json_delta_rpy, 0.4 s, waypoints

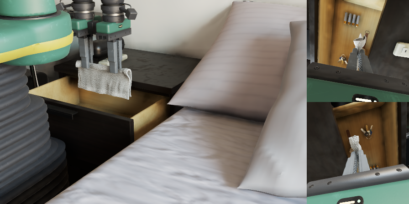R 422 -157 205, -1 0 -100, -100 5 1, 9. L 425 -47 205, 0 0 -100, 100 -4 0, 7. Base. Camera -573 -857 570, 81 46 -37, 49 -87 -1

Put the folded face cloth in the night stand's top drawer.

{"right": {"position": {"x": -14.6, "y": -0.5, "z": -117.1}, "rotation": {"roll": 0.1, "pitch": -0.3, "yaw": 0.0}, "grip": 0.05}, "left": {"position": {"x": -14.8, "y": 0.5, "z": -116.4}, "rotation": {"roll": 0.1, "pitch": 0.0, "yaw": 0.0}, "grip": 0.04}, "base": {"forward": -0.2, "left": -0.1, "turn_left": 0.0}}
